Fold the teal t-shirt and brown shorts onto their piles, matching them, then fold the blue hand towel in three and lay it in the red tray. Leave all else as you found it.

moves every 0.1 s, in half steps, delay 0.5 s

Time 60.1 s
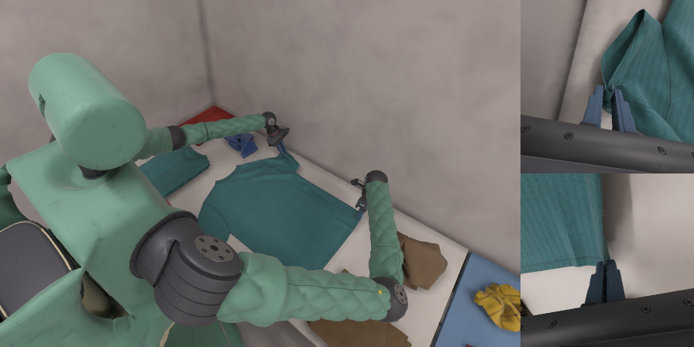C547 R611769439493599492565510575002e581699321 L530771546543589482438514423013e397702494

L485466507509498506500
L480456509511496508500
L478448512513498510500
L478444512513498510500
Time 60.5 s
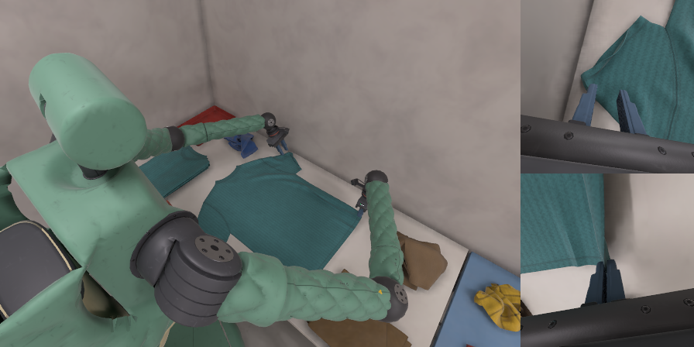C547 R611769439493599492565510575002e581699321 L531771547546588486439519423029e395703494

L480452512511498508500
L485464507510498507500
L492476503
hold
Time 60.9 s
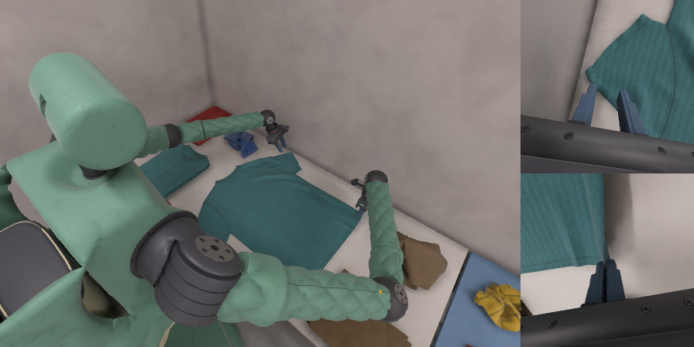C547 R611769439493599492565510575002e581699321 L529765549543590493440522423029e391700496

L497496500
hold
hold
L508498491504506504500
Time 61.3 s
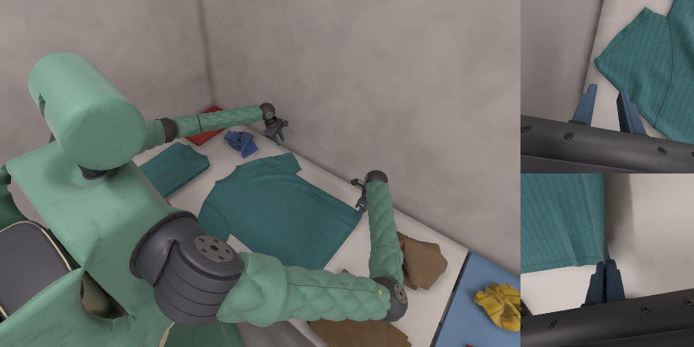C547 R611769439493599492565510575002e581699321 L525756551537593501439525425029e388695500

L521500481507512510503
L534504474509516517500
L538510472510520521500
L536512474512522522500
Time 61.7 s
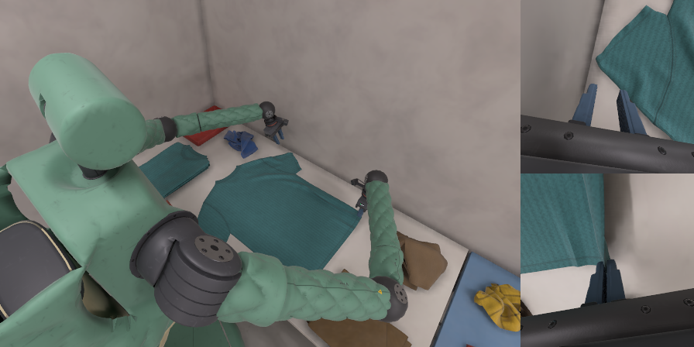C547 R611769439493599492565510575002e581699321 L525755552536593502439525425029e387694500

L532518475512524522503
L528522477512524522500
L522526480513522521500
L521528481513524521500
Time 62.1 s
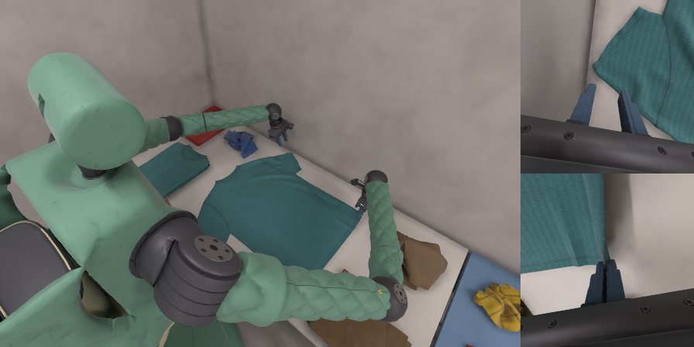C547 R611769439493599492565510575002e581699321 L530756548528596504430523433032e394693500

L517532486510524521504
L513534490512522522500
L508536491512520520500
L506544491509516514500e567502471
